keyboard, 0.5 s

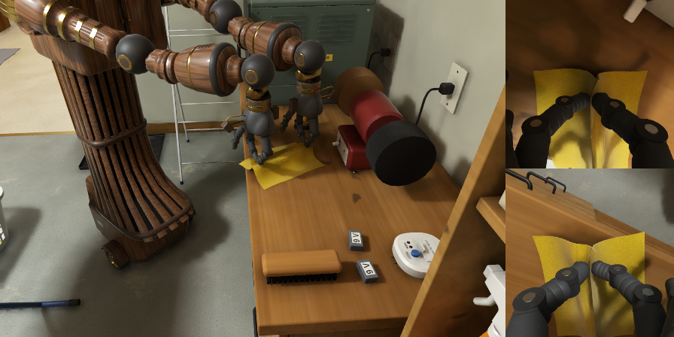R 9 550 798, 0 100 0, -54 0 84, 0, tips 0 -9 146, 23 85 142, 0 9 147, -23 85 141. L 141 549 884, 2 100 -2, 45 -3 -89, 0, tips 0 11 146, 23 -83 143, 0 -7 148, -23 -86 141. Camera 600, -1 59 81, 100 1 0

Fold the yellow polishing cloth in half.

R> d29 r52 s45 k4 l7 index 0 -1 -1 ring 0 -2 0 L> d29 r52 s45 k9 l7 ring 0 1 0
